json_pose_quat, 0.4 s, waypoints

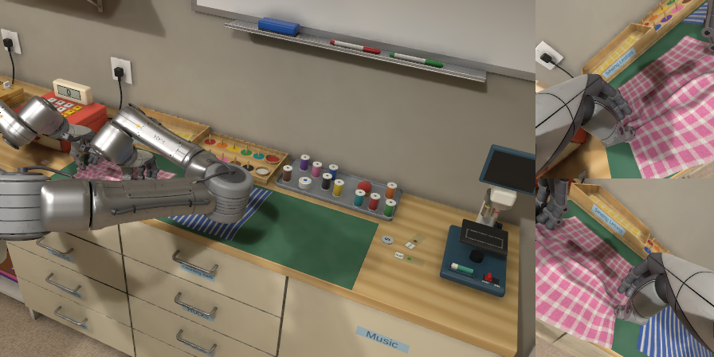R 543 -128 35, 3 0 -100, 100 4 3, 23, tips 15 32 134, 25 69 135, 6 72 135, -11 71 132. L 569 71 34, 2 0 -100, -100 10 -2, 22, tips 15 -32 134, 25 -70 135, 6 -70 135, -11 -71 132. Base. Camera -371 -855 851, 77 29 -56, 40 -92 7
{"right": {"position": [0.543, -0.128, 0.035], "rotation": [0.009, 0.692, 0.722, 0.010], "gripper": 0.023, "thumb": [0.015, 0.032, 0.134], "index": [0.025, 0.069, 0.135], "middle": [0.006, 0.072, 0.135], "ring": [-0.011, 0.071, 0.132]}, "left": {"position": [0.569, 0.071, 0.034], "rotation": [0.008, -0.672, 0.741, -0.008], "gripper": 0.022, "thumb": [0.015, -0.032, 0.134], "index": [0.025, -0.070, 0.135], "middle": [0.006, -0.070, 0.135], "ring": [-0.011, -0.071, 0.132]}, "base": [0.000, 0.000, 0.000]}

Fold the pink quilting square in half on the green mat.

{"right": {"position": [0.542, -0.128, 0.031], "rotation": [0.006, 0.692, 0.721, 0.007], "gripper": 0.025, "thumb": [0.015, 0.030, 0.134], "index": [0.025, 0.071, 0.135], "middle": [0.006, 0.071, 0.135], "ring": [-0.011, 0.073, 0.132]}, "left": {"position": [0.572, 0.071, 0.031], "rotation": [0.006, -0.672, 0.741, -0.007], "index": [0.025, -0.069, 0.135]}, "base": [0.000, 0.001, 0.000]}
